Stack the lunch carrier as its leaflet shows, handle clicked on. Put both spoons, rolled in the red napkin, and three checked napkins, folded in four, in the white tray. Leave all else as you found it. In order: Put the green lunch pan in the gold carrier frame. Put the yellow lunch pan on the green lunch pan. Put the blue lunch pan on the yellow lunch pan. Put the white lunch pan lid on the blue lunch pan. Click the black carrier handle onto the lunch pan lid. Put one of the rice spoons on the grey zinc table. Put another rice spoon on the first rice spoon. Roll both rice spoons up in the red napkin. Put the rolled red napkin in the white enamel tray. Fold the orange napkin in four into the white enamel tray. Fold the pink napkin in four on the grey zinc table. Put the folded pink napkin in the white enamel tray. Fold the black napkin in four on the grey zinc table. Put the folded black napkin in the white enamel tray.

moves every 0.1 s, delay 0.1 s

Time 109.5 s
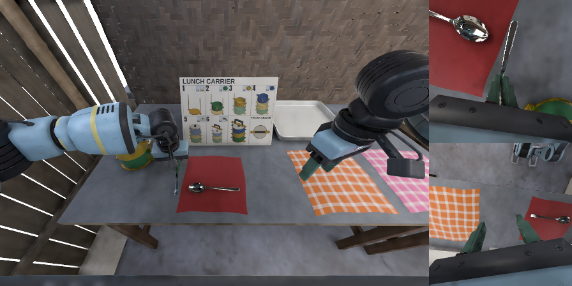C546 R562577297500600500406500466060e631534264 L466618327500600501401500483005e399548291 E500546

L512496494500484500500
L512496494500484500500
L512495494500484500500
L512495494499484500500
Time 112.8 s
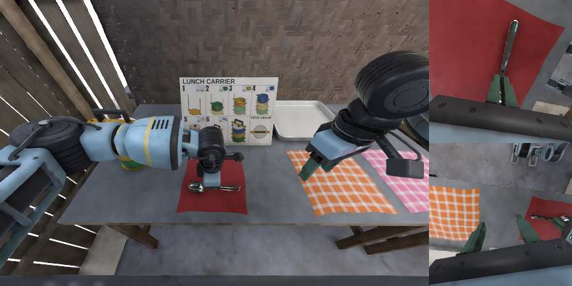C546 R562577297500600500406500466060e631534264 L498622311500600500502500400005e423554298 E500546

L500505500
L500503500
hold
hold
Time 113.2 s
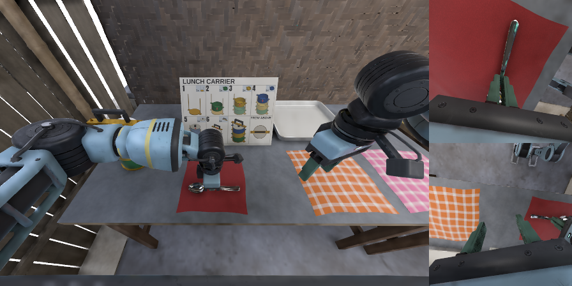C546 R562577297500600500406500466060e631534264 L498624311500600500502500400005e424555298 E500546

L500500500500500500514
hold
hold
hold
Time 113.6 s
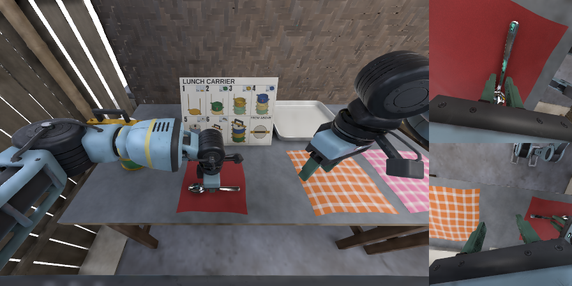C546 R562577297500600500406500466060e631534264 L498624311500600500502500400019e423555298 E500546

L500500500500500500505
L500493500
L500483500500500500505
L500475500e498483501
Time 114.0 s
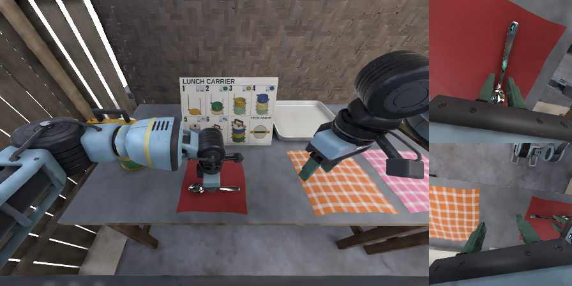C546 R562577297500600500406500466060e631534264 L498621311500600500502500400029e423553298 E500546

L500473499
L500480500
L500492500
hold
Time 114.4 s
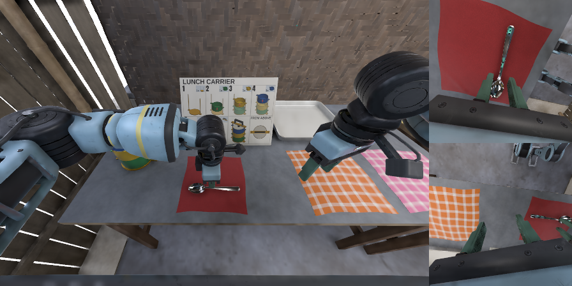C546 R562578297500600500406500466060e631534264 L498613311500600500502500400029e423548299 E500546

L500500500
R500500500500500500497 L500500500500500500503
R496504499501501500500 L497500498500504500500
R489511499502503500496 L493499496501510500503
R485515498502504500500 L490498495502514501500
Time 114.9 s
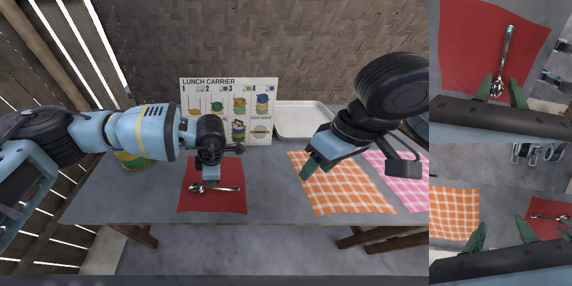C546 R560579297500600501405500468055e630535265 L497613310500600501497501400033e421548298 E500546

R484516499503504501500 L490498494502515501500
R484515499503504501500 L490499494501516501500
R484516498503505501495 L490499494501516501503
R484516498503505501500 L490498494502515501500
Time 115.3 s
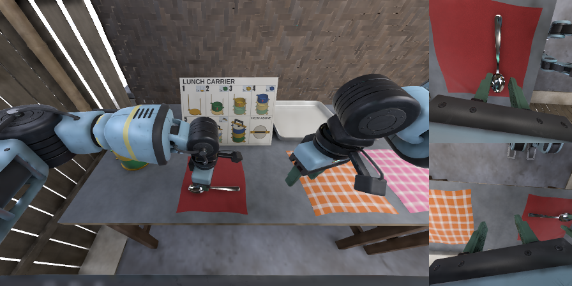C546 R554585297500600505404501473055e627537269 L494612308499600503478503403033e418547298 E500546

R484516498503504500500 L490498494502515501500
R484515499503504500500 L490498494501516501500
R484516499503504501496 L490499495501516501504
R484516498503504501500 L490499494502515500500
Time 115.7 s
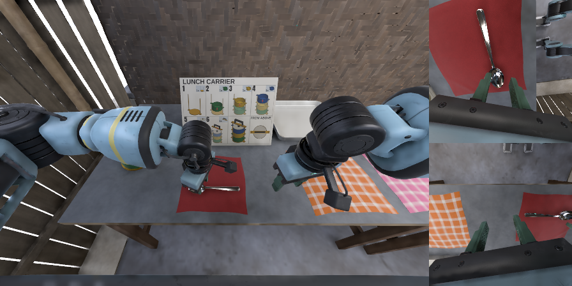C546 R547593296500600510402502480046e622540275 L489611305499600506453504412040e413545296 E500546

R484515498503505501500 L490498494502515500500
R485515498503505500500 L490499494501515501500
R486516499503504500495e487504512 L491500494501515501500e492495497
R486515499503504501500 L493502494502515502500
